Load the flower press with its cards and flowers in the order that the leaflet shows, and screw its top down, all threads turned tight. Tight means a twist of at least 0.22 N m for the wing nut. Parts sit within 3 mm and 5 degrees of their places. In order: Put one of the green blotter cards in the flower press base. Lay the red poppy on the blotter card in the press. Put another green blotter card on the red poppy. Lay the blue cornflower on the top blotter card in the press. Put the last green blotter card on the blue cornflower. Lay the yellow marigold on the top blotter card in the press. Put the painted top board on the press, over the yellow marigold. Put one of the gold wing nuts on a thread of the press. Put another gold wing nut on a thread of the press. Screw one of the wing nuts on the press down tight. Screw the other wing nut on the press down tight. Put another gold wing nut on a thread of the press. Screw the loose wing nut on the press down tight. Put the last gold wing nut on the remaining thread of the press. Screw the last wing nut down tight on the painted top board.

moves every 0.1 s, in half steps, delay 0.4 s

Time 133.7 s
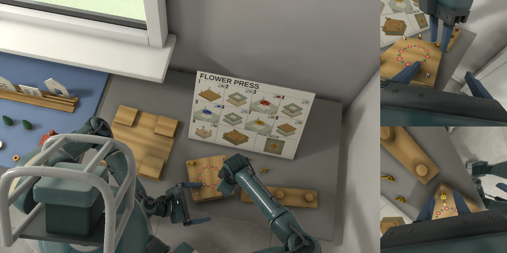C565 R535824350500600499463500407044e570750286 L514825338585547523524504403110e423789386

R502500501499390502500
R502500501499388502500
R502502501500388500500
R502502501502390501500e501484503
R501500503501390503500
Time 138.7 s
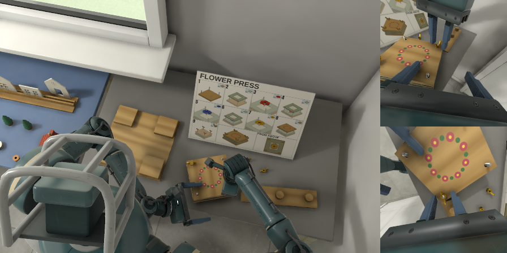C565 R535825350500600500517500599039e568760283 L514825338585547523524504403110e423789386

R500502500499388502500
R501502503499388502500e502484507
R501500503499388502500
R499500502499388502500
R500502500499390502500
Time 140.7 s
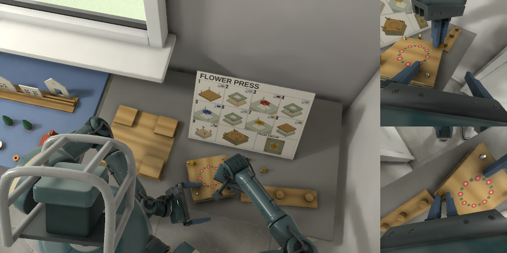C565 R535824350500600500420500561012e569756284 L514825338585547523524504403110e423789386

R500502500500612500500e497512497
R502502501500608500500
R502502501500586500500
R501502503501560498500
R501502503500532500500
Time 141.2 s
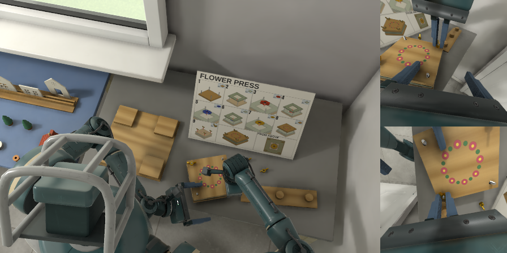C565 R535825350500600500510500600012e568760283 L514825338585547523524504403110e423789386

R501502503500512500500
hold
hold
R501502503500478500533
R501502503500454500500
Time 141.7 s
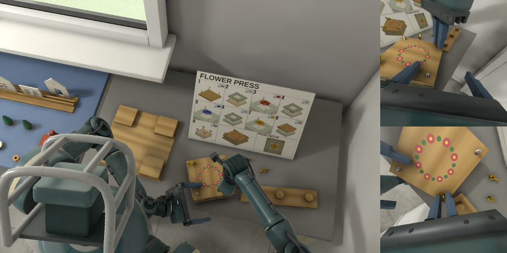C565 R535825350500600500555500584012e568762282 L514825338585547523524504403110e423789386

R500502500500426500500e505484504
R500502500499402502500
R502500501499392502500
R501500503499390502500
R500502500499388502500e503486505
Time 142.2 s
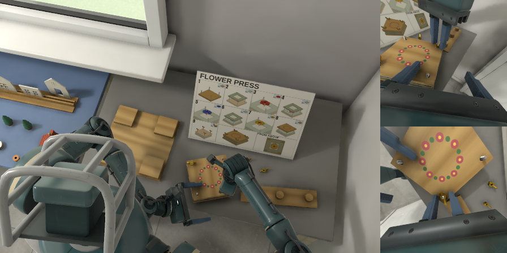C565 R535825350501600500527500596036e568761283 L514825338585547523524504403110e423789386

R500502500499388502500
R502500501499388502500
R499500502499388502500e505480506
R501500503500388500500
R499500502500390500500
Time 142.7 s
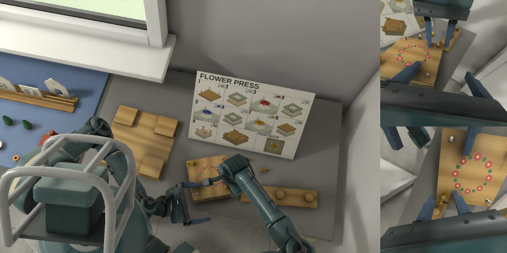C565 R535825350500600500441500581045e569758284 L514825338585547523524504403110e423789386

R500502500499390502500
R500502500499392502500
R502502501499412502500
R502500501500442500465e501488504
R502502501500488500500
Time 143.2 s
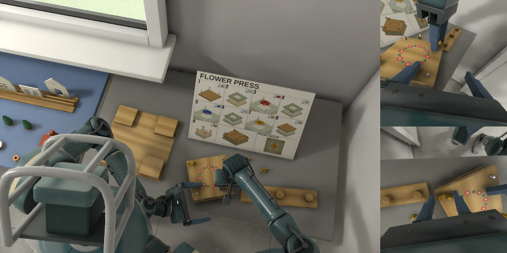C565 R534825350501600500402500482045e569753285 L514825338585547523524504403110e423789386

R499502502500532500500
R499502502500572500500
R502500501500598500500
R502502501500610500500e499510496
R502502501500612500500
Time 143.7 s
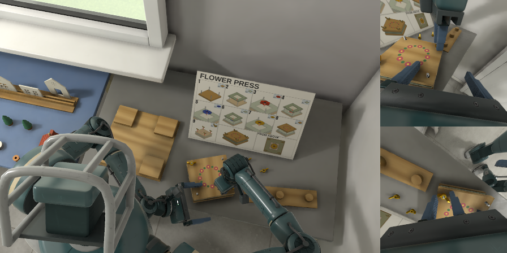C565 R535825350500600500416500446025e570752286 L514825338585547523524504403110e423789386

R502502501500612500500
R502502501498612499500
R500502500499612497500e498510499
R500502500501612498500
R500502500501612498500
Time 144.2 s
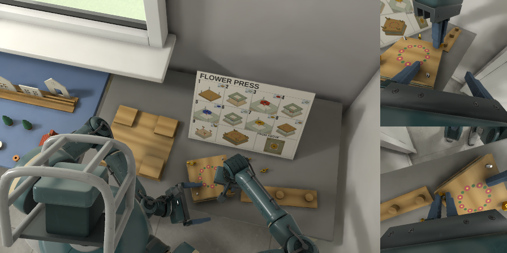C565 R535825350500600500410500543012e569756284 L514825338585547523524504403110e423789386

R500502500500612500500
R500502500500612500500e497512497
R500502500500608500500
R502502501500586500500
R501502503500562500500
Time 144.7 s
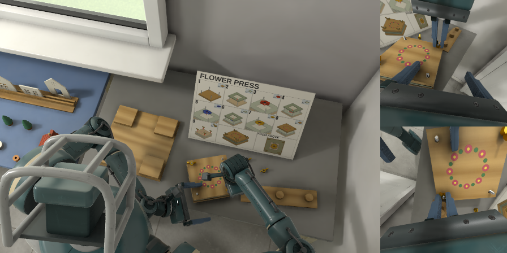C565 R535825350501600500489500599012e568759283 L514825338585547523523504403110e423789386

R501502503500534500500
hold
hold
R501502503500480500532
R501502503500456500500
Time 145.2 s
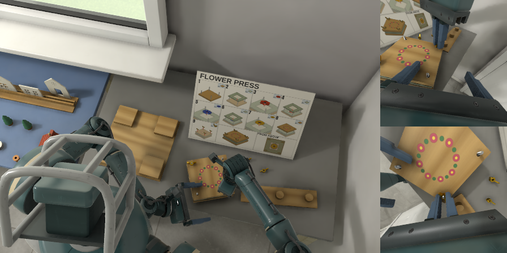C565 R535825350500600500554500584012e568762282 L514825338585547522523504403110e423789386

R500502500500426500500e503486503
R500500500499402502500
R502500501499392502500
R502502501499390502500e505482504
R499502502499388502500
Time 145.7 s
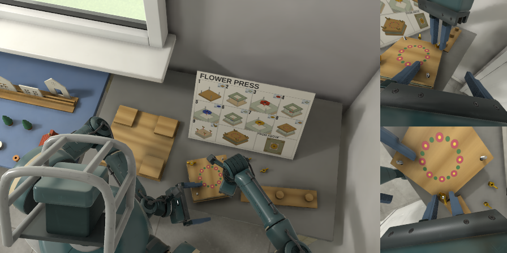C565 R535825350501600500527500596036e568761283 L514825338585547523524504403110e423789386

R499500502499388502500
R500500500499388502500
R502500501500388500500e503484503
R502502501500388500500
R499502502499388502500
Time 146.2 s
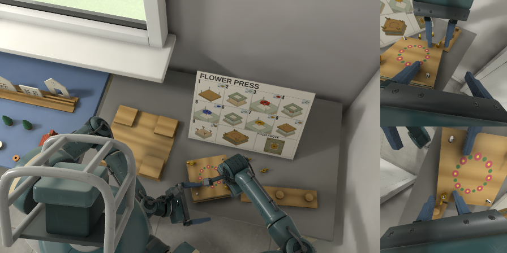C565 R535825350500600500441501581044e569757284 L514825338585547523524504403110e423789386

R499502502499390502500
R500500500499394502500e503484505
R500500500499414502500
R501500503500442500465
R502502501500486500500
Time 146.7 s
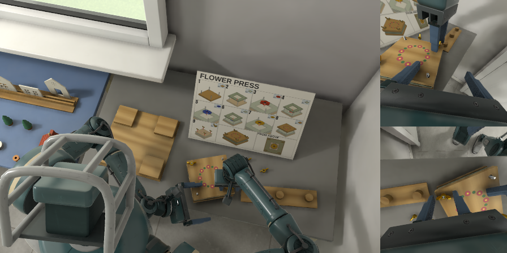C565 R535825350501600500400501492044e569754285 L514825338585547523524504403110e423789386

R502502501500526500500
R502502501500564500500
R502502501500588500500
R504502501499600497500e498508499
R504502501500598500500
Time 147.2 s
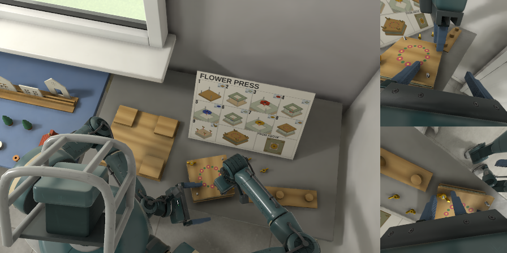C565 R535825350501600500416500446030e570752286 L514825338585547523524504403110e423789386

R500502500500578500500
R500502500500556500500
R498502499499530502500
R497502501499512502500
hold
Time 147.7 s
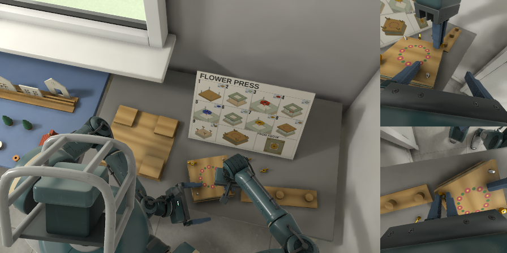C565 R535825350501600500402501520012e569754285 L514825338585547523524504403110e423789386

hold
R497502501499500502514
hold
hold
hold
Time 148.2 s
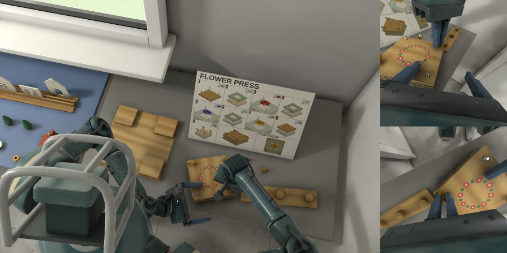C565 R535825350501600500408501538012e569756284 L514825338585547523524504403110e423789386

R502500501
hold
R502498501
R502496501
R500492500
R497484503
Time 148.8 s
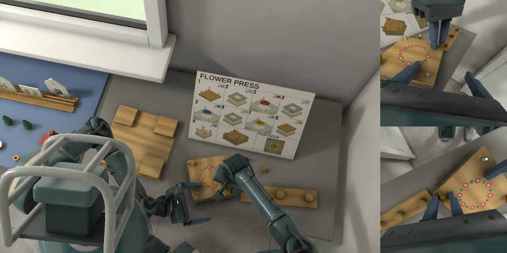C565 R535825350500600500408501538026e569756285 L514825338585547523524504403110e423789386

R493476508500498500507
R483474515500484500500
R470478522500466500500e494486534
R459486531499438502500e490484545
R453494536499416502500
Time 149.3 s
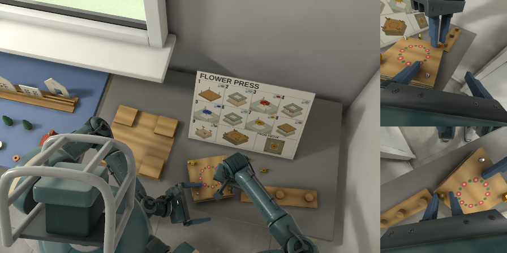C565 R534821351500600500407500538031e569754285 L514825338585547523524504403110e423789386

R453498537499404502500
R451500537499402502500
R450500539502402501500
R450500539502402501500
R450498539499404502500e471488552
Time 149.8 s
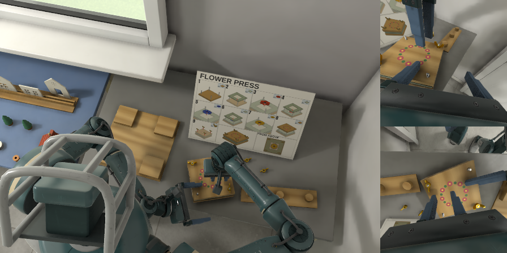C565 R523818358500600500402500479033e565752297 L514825338585547523524504403110e423789386

R451498537499404502500e469486551
R456498534502402501500
R461500530502406501500
R472500523499426502500
R481500515499450502500
